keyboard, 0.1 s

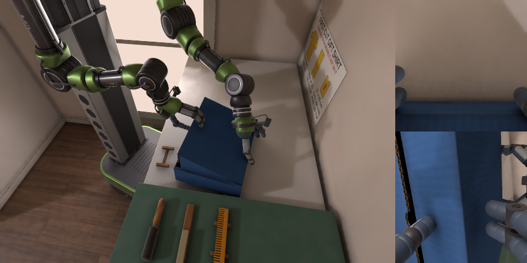R -20 590 530, 73 67 -13, 64 -73 -22, 48, tips 0 -33 146, 12 32 147, -12 32 147. L 199 653 478, 44 88 -15, -40 4 -92, 106, tips 0 61 146, 12 -62 147, -12 -62 147. Base. Camera 730, -1 76 65, 100 2 0

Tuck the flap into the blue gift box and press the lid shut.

R> f3 L> z2
